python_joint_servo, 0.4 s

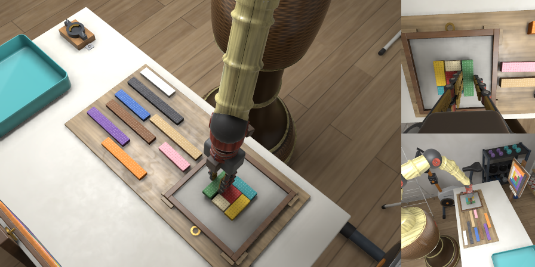R joints -10 42 34 76 0 27 28, 633 104 56, 0 0 -100, -31 -95 0, 28. Torso joints 376. Base. Camera 1104 232 1093, -48 -19 -86, -42 90 3
arm.servo_j([-0.171, 0.739, 0.592, 1.333, -0.005, 0.469, 0.495])
arm.gripper.move(0.028)
torso.move(0.376)
base.move(0.000, 0.000, 0.000)

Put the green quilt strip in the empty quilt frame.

arm.servo_j([-0.179, 0.751, 0.591, 1.322, -0.005, 0.467, 0.503])
arm.gripper.move(0.021)
